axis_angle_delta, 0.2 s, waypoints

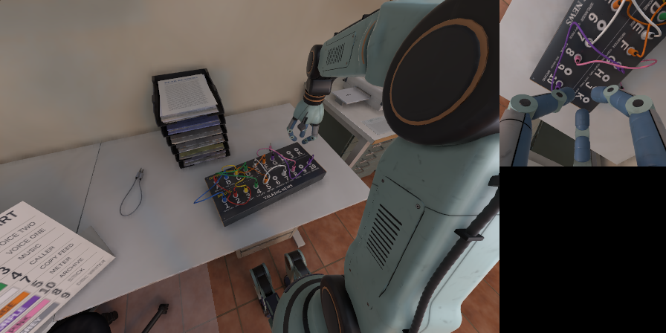R 425 -150 977, 2 -1 -100, 97 23 2, 23, tips 0 -19 147, 17 10 147, -17 9 147. Base. Camera 52 185 1394, 58 -21 -79, -34 -94 0

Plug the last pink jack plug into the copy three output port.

position: 6.4 0.4 0.7; rotation: -0.17 -0.16 0.97 12.6; gripper: 2.3; thumb: 0.0 0.0 0.0; index: 0.0 0.0 0.0; middle: 0.0 0.0 0.0
base: 0.0 0.0 0.0
